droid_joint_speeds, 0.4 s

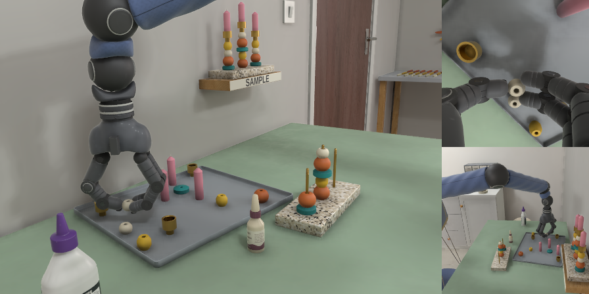R joints 106 21 -123 78 -66 20 -59, 914 -156 34, 0 0 -100, -90 -44 0, 14, tips 0 -20 159, 15 16 160, -15 16 160. Torso joints 473. Base. Camera 461 391 343, 40 -87 -27, -91 -41 -4

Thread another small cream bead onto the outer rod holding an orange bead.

[0.22, 0.30, 0.10, 0.56, -0.13, -0.09, 0.19, 1.00, 0.000, 0.000, 0.000, 0.000, 0.000, 0.000, 0.000, 0.000, 0.000, 0.000, 0.000, 0.000, 0.000]
